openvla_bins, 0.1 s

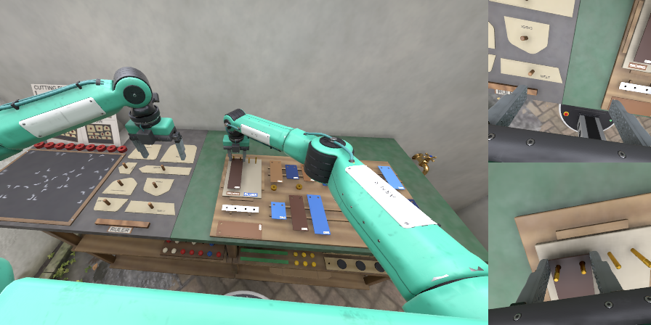R -32 -20 824, 1 69 72, 100 4 -5, 53. L -250 -24 543, 0 69 72, 100 5 -5, 110. Base. Camera 1449, 0 -69 -72

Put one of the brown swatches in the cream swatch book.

128 130 129 128 128 128 98 128 128 128 128 128 128 255 128 128 128
